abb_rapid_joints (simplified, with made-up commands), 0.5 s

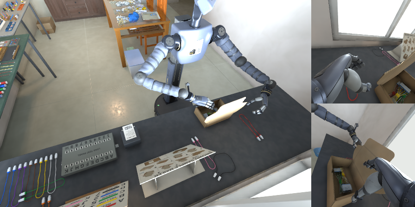R joints 52 58 -72 112 85 -20 -14, 504 -98 170, 17 44 -88, 54 71 46, 96, tips 16 -12 123, 21 105 124, 4 106 125, -13 107 122, -28 103 103. L joints 43 36 -28 63 96 -61 0, 652 227 159, -14 -76 -64, -98 18 0, 59, tips 15 -10 124, 21 -84 126, 4 -84 125, -12 -85 122, -27 -86 109. Torso joints 729. Base. Camera 929 -693 1012, -55 25 -80, 39 92 2
T_ROB_R: MoveAbsJ [51.7,58.4,-71.9,112.2,85.2,-20.0,-13.6], v10, fine, tool0;
T_ROB_R: g_MoveTo 96.0;
T_ROB_R: Set_thumb [15.6,-12.2,123.0];
T_ROB_R: Set_index [20.9,105.1,124.4];
T_ROB_R: Set_middle [3.6,106.2,125.3];
T_ROB_R: Set_ring [-12.7,107.0,121.8];
T_ROB_R: Set_little [-27.7,102.7,103.2];
T_ROB_L: MoveAbsJ [42.8,36.2,-28.4,63.1,95.7,-60.8,-0.3], v10, fine, tool0;
T_ROB_L: g_MoveTo 58.9;
T_ROB_L: Set_thumb [14.8,-10.1,124.5];
T_ROB_L: Set_index [20.8,-83.8,125.5];
T_ROB_L: Set_middle [4.1,-84.2,125.2];
T_ROB_L: Set_ring [-12.1,-85.1,121.6];
T_ROB_L: Set_little [-27.2,-86.1,108.9];
Set_torso [728.7];
Set_base [0.0,0.0,0.0];

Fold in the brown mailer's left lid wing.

T_ROB_R: MoveAbsJ [39.1,53.2,-54.2,96.0,129.1,-42.1,-72.1], v150, fine, tool0;
T_ROB_R: g_MoveTo 78.0;
T_ROB_R: Set_thumb [14.9,1.9,124.2];
T_ROB_R: Set_index [20.9,92.5,125.3];
T_ROB_R: Set_middle [3.6,93.4,125.3];
T_ROB_R: Set_ring [-12.7,94.6,121.9];
T_ROB_R: Set_little [-27.7,91.8,108.6];
T_ROB_L: MoveAbsJ [42.8,36.2,-28.4,62.9,95.8,-60.9,-0.4], v10, fine, tool0;
T_ROB_L: Set_thumb [14.8,-10.3,124.4];
T_ROB_L: Set_index [20.8,-83.7,125.6];
T_ROB_L: Set_middle [4.1,-84.0,125.2];
T_ROB_L: Set_ring [-12.1,-84.9,121.6];
T_ROB_L: Set_little [-27.2,-87.0,108.9];
Set_base [0.2,0.0,0.0];
